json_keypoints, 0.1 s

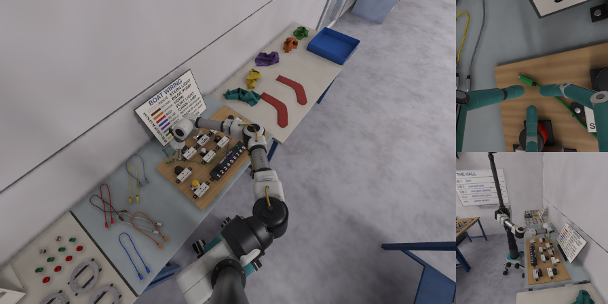R 650 -57 73, 16 40 -90, -42 -80 -43, 24, tips 0 -18 200, 16 9 199, -16 9 199. Base. Camera 33 -45 1106, 38 -27 -89, -59 -81 0
{"arm": {"points": [630.1, -105.8, 180.6, 659.0, -39.9, 82.1, 640.6, -74.8, 63.1], "thumb": [0.0, -18.5, 199.7], "index": [15.8, 9.3, 199.4], "middle": [-15.8, 8.8, 199.2]}, "base": [0.0, 0.0, 0.000]}

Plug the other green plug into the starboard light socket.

{"arm": {"points": [632.5, -122.7, 173.2, 654.0, -46.9, 80.1, 643.4, -83.4, 58.3], "thumb": [0.0, -18.1, 199.8], "index": [15.7, 9.2, 199.5], "middle": [-16.1, 8.9, 199.3]}, "base": [0.0, -0.1, 0.000]}
